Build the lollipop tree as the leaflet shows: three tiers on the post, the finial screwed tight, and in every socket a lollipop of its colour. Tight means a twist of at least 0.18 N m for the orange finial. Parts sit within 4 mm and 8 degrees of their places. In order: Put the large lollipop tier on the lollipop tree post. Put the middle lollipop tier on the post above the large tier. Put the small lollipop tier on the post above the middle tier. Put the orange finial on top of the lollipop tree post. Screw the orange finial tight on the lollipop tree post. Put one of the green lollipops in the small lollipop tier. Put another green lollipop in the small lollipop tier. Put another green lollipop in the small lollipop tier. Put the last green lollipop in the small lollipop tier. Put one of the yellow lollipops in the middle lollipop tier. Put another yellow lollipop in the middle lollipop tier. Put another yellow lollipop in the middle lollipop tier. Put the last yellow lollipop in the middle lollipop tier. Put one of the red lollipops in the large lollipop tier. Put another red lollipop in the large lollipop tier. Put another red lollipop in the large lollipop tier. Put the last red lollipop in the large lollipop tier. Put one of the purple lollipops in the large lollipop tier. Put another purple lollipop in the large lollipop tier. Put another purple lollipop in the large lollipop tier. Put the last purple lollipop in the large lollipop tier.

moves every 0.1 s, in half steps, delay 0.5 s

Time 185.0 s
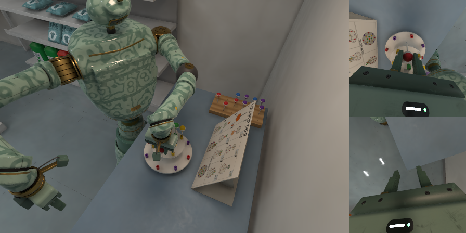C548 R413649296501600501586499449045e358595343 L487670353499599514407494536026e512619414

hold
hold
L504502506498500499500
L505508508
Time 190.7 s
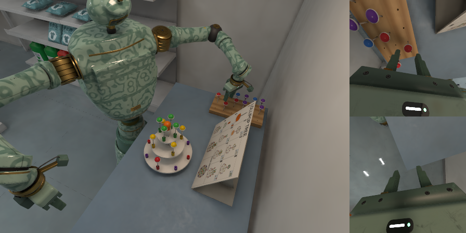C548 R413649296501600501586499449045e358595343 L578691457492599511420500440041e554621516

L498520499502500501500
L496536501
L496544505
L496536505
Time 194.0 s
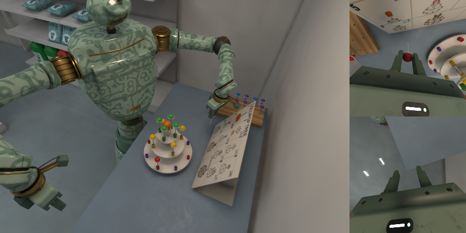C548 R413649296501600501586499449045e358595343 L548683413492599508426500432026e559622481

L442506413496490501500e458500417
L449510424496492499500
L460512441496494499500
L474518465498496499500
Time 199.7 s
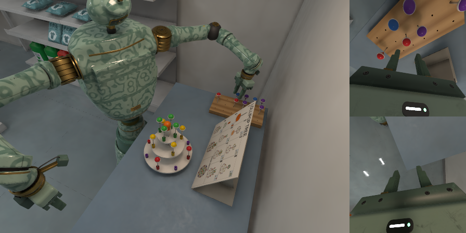C548 R413649296501600501586499449045e358595343 L594690463487599495534500406041e553619518

L500508500
L498522499
L494536498
L492544499
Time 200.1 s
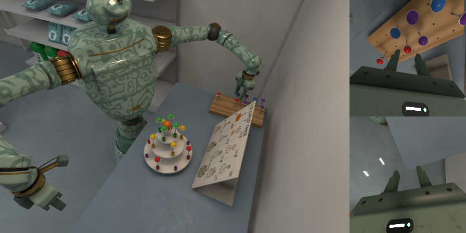C548 R413649296501600501586499449045e358595343 L596693465487599495537500407041e553620518

L494536500
L496524499
L498512499e501496496
hold
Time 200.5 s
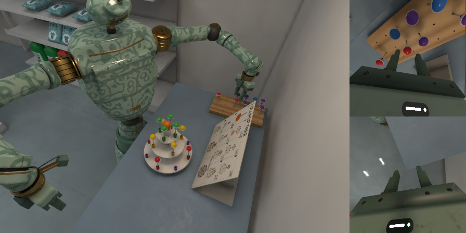C548 R413649296501600501586499449045e358595343 L596695465487599495537500407041e553620518

hold
L499498502500500500482
hold
hold
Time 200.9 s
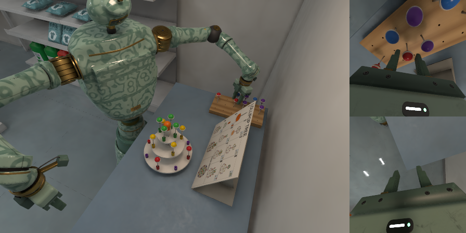C548 R413649296501600501586499450045e358595343 L594703465487599495537500407041e554622516

hold
L500496500
L500484500
L498468499
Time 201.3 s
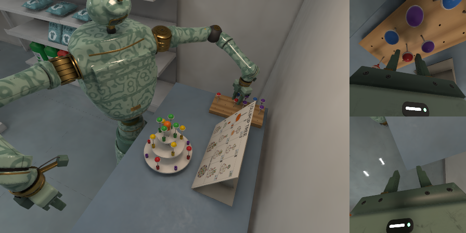C548 R413649296501600501586499450045e358595343 L594703465487599495536500407039e554622516

L496448499
L493432495
L480434484502498501500
L464446470
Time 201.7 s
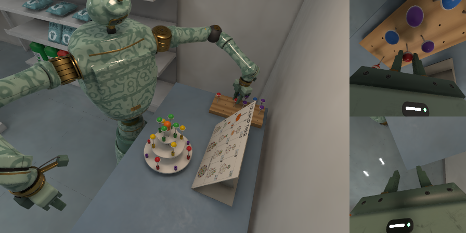C548 R413649296501600501586499449045e358595343 L594703465487599495536500407026e554622516

L443458456500494500500
L424470445498490499500
L415480442497488501500
L411488440497488501500
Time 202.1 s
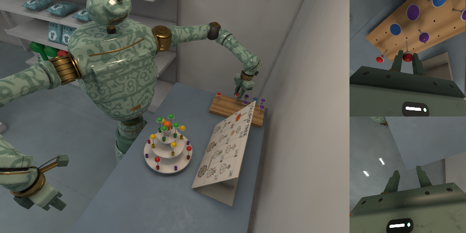C548 R413649296501600501586499449045e358595343 L593691464488599495537500407026e553619519

L410494442497488501500
L408498443497486501500
L407500445497484501500
L407500445497486501500e515498463
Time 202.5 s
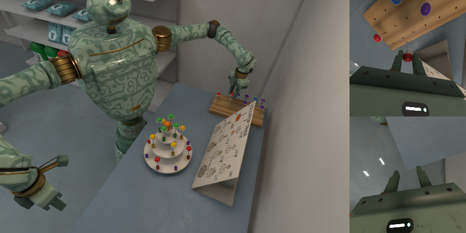C548 R413649296501600501586499449045e358595343 L580683453489599493542499409026e552617521

L406500447497486501500
L408500448497484501500
L408504448497484501500
L408504448497484501500
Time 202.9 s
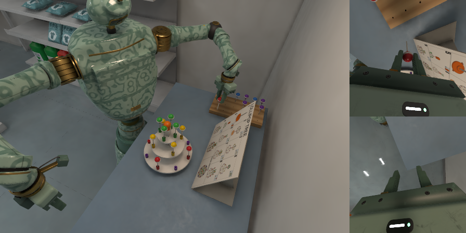C548 R413649296501600501586499449045e358595343 L560681440490599491551497414026e553618518

L409504446496482501500
L409504446496482499500
L411506447498482499500
L413506447497482501500
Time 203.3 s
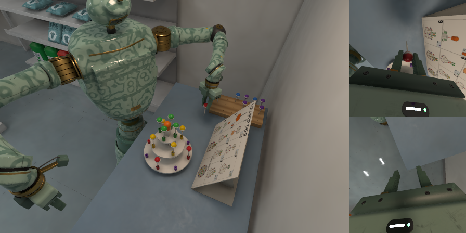C548 R413649296501600501586499449045e358595343 L540682428492599488561495421026e557618508

L428510457497486501500
L447514470498490499500
L471520485498494499500
L491522497
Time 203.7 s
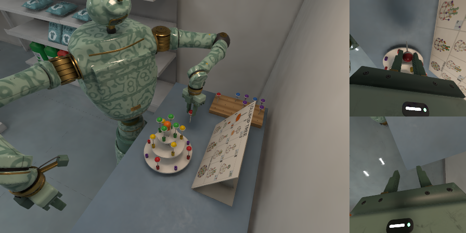C548 R413649296501600501586499449045e358595343 L520683416495599485571493430026e560620490

L500514500
hold
hold
L499500502
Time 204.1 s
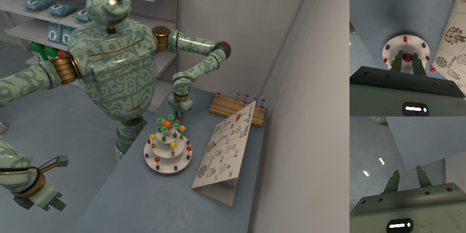C548 R413649296501600501586499449045e358595343 L506686407497599483577491437026e558622470

hold
L498506499
L496512499
L498514499
L500516500
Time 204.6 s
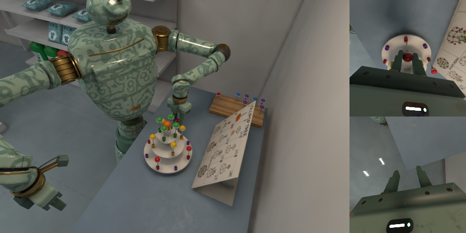C548 R413649296501600501586499450045e358595343 L506688407497598483577491437026e557624469

L499520502
L499520502
L500516500
L500512500
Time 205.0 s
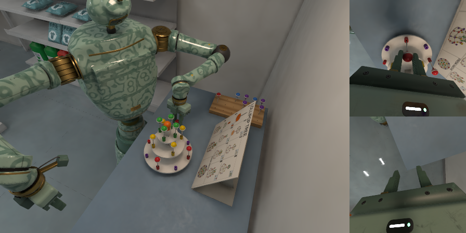C548 R413649296501600501586499449045e358595343 L505690407497598483577491437026e557625468

L500508500
hold
hold
L499500502499498502516
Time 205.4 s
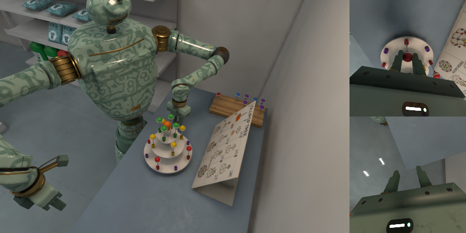C548 R413649296501600501586499449045e358595343 L505695407497598483577491437026e557628468

hold
L500500500500500500500
hold
L499492502
L501478504
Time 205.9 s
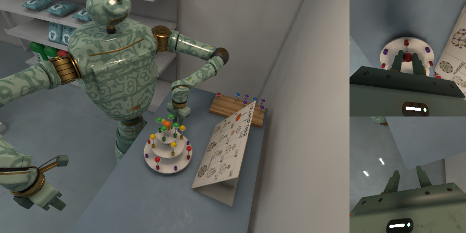C548 R413649296501600501586499449045e358595343 L505696407497598483577491437026e557629468

L502470507
L501472509500502500500
L508482513500508500500
L517488519500516500500
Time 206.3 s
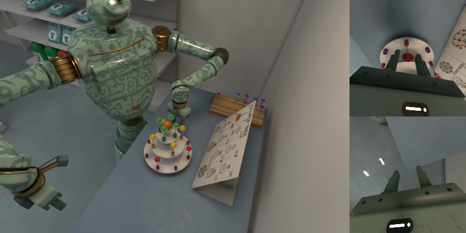C548 R413649296501600501586499449045e358595343 L505696407497598482578491438042e557629468

L525494526500526500500
L533496531500532500500
L537496534502534501500
L537498534502536501500
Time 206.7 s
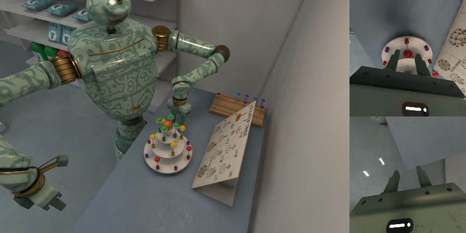C548 R413649296501600501586499449045e358595343 L505691408497598482577491437042e557626470

L539500533502536501500
L538500535503534499500
L538498537501536498500
L539498540501536498500
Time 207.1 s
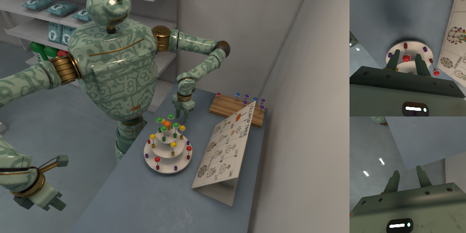C548 R413649296501600501586499450045e358595343 L511689413493598483565492424042e559625479

L538500541503536499500
L540500542503536499500
L540500542502534501500
L541500547502536501500
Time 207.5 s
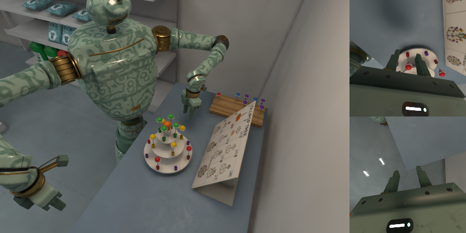C548 R413649296501600501586499449045e358595343 L519689421489599487543493410042e559624492

L540498548503536499500
L540498548501536496500
L542500549501536498500
L542500549503536499500
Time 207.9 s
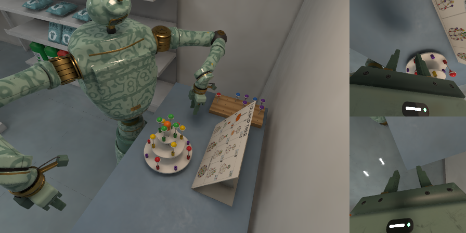C548 R413649296501600501586499449045e358595343 L528689430486599492516494401042e558622503

L544500550503534499500
L544498550503534499500
L545498552501536496500
L547500553501536496500
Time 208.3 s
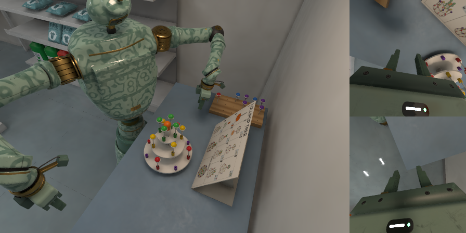C548 R413649296501600501586499449045e358595343 L536689439484599497493496400042e555621513

L551500554503536499500
L554498556503536499500
L557500559501536496500
L557502559501536496500
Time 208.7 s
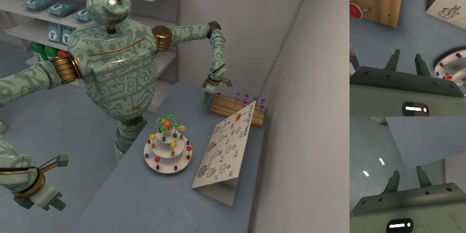C548 R413649296501600501586499449045e358595343 L547689451485599503463497407042e552619521

L553502553501532498500
L544504543501526498500
L528512529501516498500
L512522515
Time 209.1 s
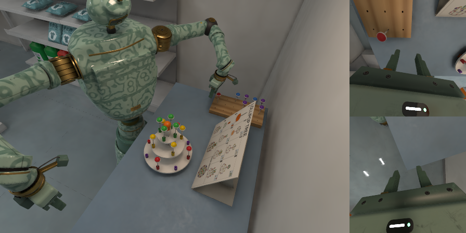C548 R413649296501600501586499449045e358595343 L558689464487599508439498421042e548617528

L502520507501502498500
hold
L498500499
hold
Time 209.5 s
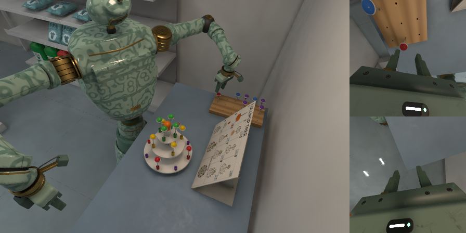C548 R413649296501600501586499449045e358595343 L569689475491599511422499438042e544615533

hold
hold
L498510499
L498522499499500502500
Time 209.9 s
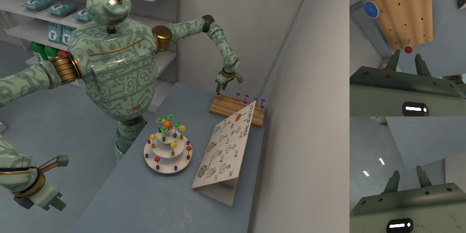C548 R413649296501600501586499449045e358595343 L571693477492599512420500440042e544615533

L497536501
L495544502
L494536504
L497522503
L499510502
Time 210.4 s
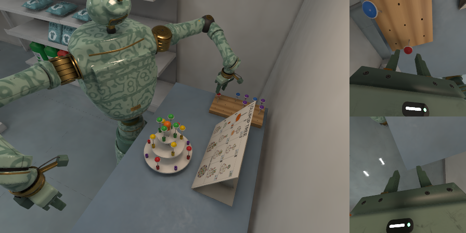C548 R413649296501600501586499449045e358595343 L570695477492599511420500440042e545615533

hold
L499500502
L499500502498500499481
hold
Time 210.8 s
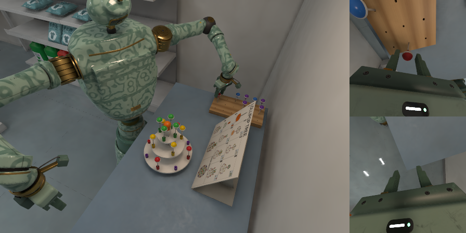C548 R413649296501600501586499450045e358595343 L570703478491599512420500440042e546616531

hold
hold
L498496499
L498484499
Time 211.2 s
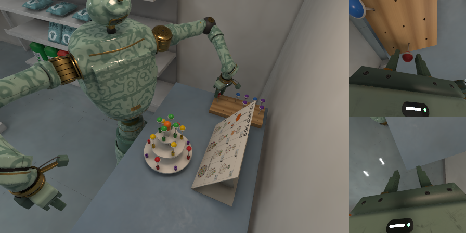C548 R413649296501600501586499449045e358595343 L570704478491599511420500440042e546617531

L500470500
L498462499
L496460499502502501500
L489470494502504501500
L476482485500508500500
